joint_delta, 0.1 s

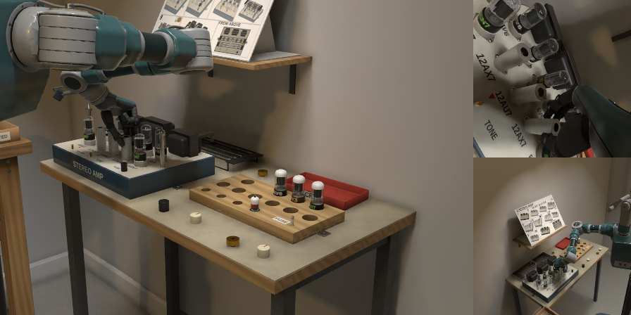R joints 81 16 -103 108 44 -103 89, 479 4 908, -6 -39 -92, 100 -6 -4, 19, tips 15 28 124, 24 62 125, 6 61 125, -10 40 59, -20 37 56. Torso joints 727. Base. Camera -825 -877 1361, 87 38 -31, 40 -92 1

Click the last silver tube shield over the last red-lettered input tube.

R493500495495493506501485t504530489i497486495m499486493r500500500l501501500
